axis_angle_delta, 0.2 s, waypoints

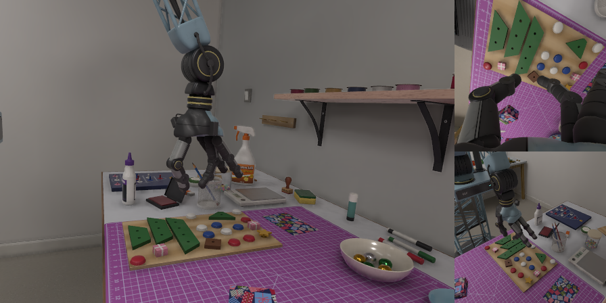R 598 -58 161, -1 0 -100, 97 26 0, 31, tips 0 -31 176, 30 125 157, 0 24 178, -30 125 157. Camera 329 -695 344, 48 86 -15, 88 -48 7

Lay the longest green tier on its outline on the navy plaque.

position: -0.5 0.2 -2.5; rotation: 0.00 0.00 -1.00 6.5; gripper: 2.1; thumb: 0.0 0.2 0.0; index: 0.0 0.0 -0.1; middle: 0.0 0.0 0.1; ring: 0.0 0.0 -0.1
